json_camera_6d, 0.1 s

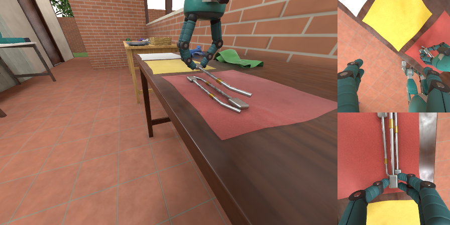R 76 -134 299, 0 82 57, -97 13 -19, 18, tips 0 -19 145, 12 16 147, -12 16 147. L -72 -327 271, 0 83 56, 82 32 -47, 126, tips 0 75 145, 12 -74 147, -12 -74 147. Base. Head 34 34. Camera 109, 0 -83 -56
{"right": {"position": [0.076, -0.134, 0.299], "rotation": [0.233, 0.553, -0.800, -0.972, 0.133, -0.192], "gripper": 0.018, "thumb": [0.000, -0.019, 0.145], "index": [0.012, 0.016, 0.147], "middle": [-0.012, 0.016, 0.147]}, "left": {"position": [-0.072, -0.327, 0.271], "rotation": [0.565, -0.466, 0.681, 0.825, 0.319, -0.467], "gripper": 0.126, "thumb": [0.000, 0.075, 0.145], "index": [0.012, -0.074, 0.147], "middle": [-0.012, -0.074, 0.147]}, "base": [0.000, 0.000, 0.000], "head": [0.602, 0.600]}

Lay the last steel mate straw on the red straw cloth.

{"right": {"position": [0.076, -0.120, 0.309], "rotation": [0.230, 0.556, -0.799, -0.973, 0.130, -0.189], "gripper": 0.003, "thumb": [0.000, -0.010, 0.142], "index": [0.012, 0.010, 0.145], "middle": [-0.012, 0.011, 0.145]}, "left": {"position": [-0.072, -0.327, 0.270], "rotation": [0.565, -0.466, 0.681, 0.825, 0.318, -0.467], "gripper": 0.126, "thumb": [0.000, 0.075, 0.145], "index": [0.012, -0.074, 0.147], "middle": [-0.012, -0.074, 0.147]}, "base": [0.000, 0.000, 0.000], "head": [0.601, 0.598]}
